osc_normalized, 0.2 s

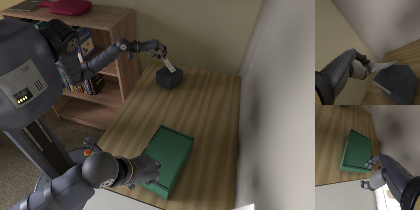R 557 -36 928, 1 -5 -100, 41 91 -5, 52, tips 15 14 124, 24 81 126, 6 80 125, -10 40 66, -22 39 60. L 318 614 932, 54 38 -75, -61 -43 -66, 0, tips 16 -42 122, 23 -54 124, 6 -58 124, -10 -42 57, -22 -41 52. Base. Camera 718 -240 1505, -32 63 -71, 89 45 -1

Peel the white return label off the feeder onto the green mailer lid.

[0.000, 0.000, 0.000, 0.000, 0.000, 0.000, -0.08, 0.000, 0.000, 0.000, 0.000, 0.000, 0.000, 0.000, 0.000, 0.000, 0.000, 0.000, 0.000, 0.000, 0.000, 0.000, 0.032, -0.011, 0.138, 0.000, 0.000, 0.000, 1.00, 0.000, 0.000, 0.000, 0.000, 0.000, 0.000, 0.000, 0.000, 0.000, 0.000, 0.000, 0.000, 0.000, 0.000, 0.000, 0.000, 0.000, 0.000]
